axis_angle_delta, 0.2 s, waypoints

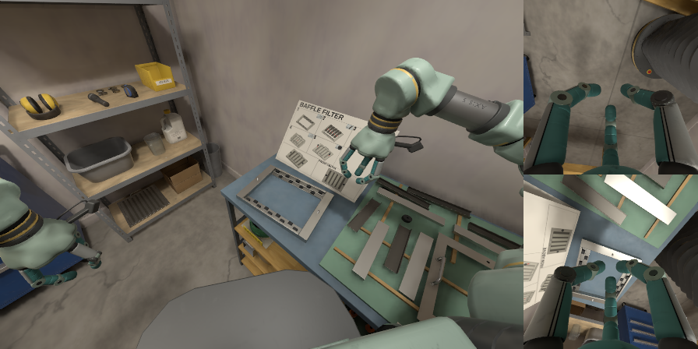R 416 -349 1085, 1 1 -100, -55 84 1, 20, tips 0 -18 146, 15 9 146, -15 9 146. L 332 361 1004, 1 0 -100, -17 -99 0, 34, tips 0 25 147, 22 -12 146, -21 -12 147. Base. Camera 106 -15 1429, 72 -13 -68, -18 -98 0

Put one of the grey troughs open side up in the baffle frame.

right position: -0.8 -3.4 -3.6; rotation: 0.02 -0.02 1.00 22.5; gripper: 2.0; thumb: 0.0 0.0 -0.1; index: 0.0 0.0 0.0; middle: 0.0 0.0 0.0
left position: 0.0 0.0 0.0; rotation: -0.46 0.40 0.79 0.3; gripper: 3.4; thumb: 0.0 0.0 0.0; index: 0.0 0.0 0.1; middle: 0.0 0.0 0.0
base: 0.0 0.0 0.0
